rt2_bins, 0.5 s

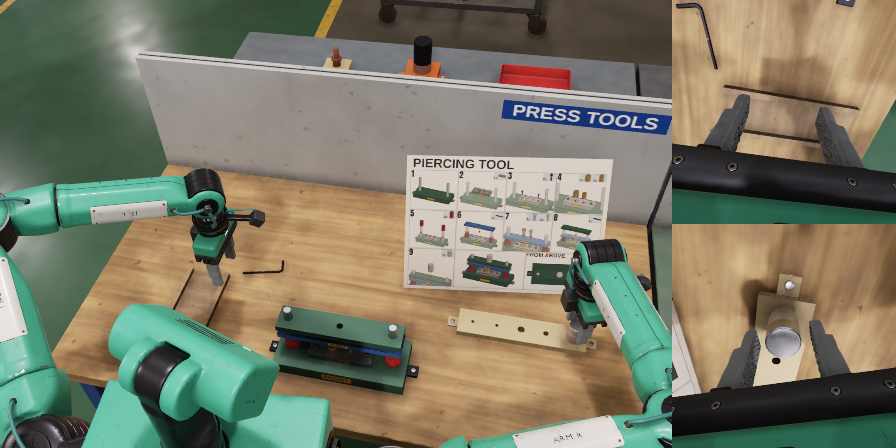R 539 -590 54, 0 0 -100, -97 -23 0, 48. L 552 128 160, 0 0 -100, -99 11 0, 64. Base. Camera -319 -281 1231, 68 13 -72, 13 -99 -6

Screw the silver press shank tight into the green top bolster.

0 128 128 128 128 128 130 255 128 128 128 128 128 128 107 128 128 128
